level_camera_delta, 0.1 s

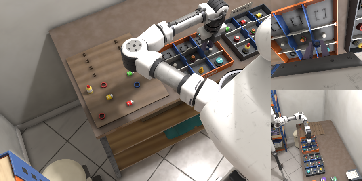R 256 1010 789, 0 100 0, 90 0 44, 25. Base. Camera 1085, -5 87 50, 100 5 0

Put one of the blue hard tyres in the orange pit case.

R523514519501500500475 B500500500
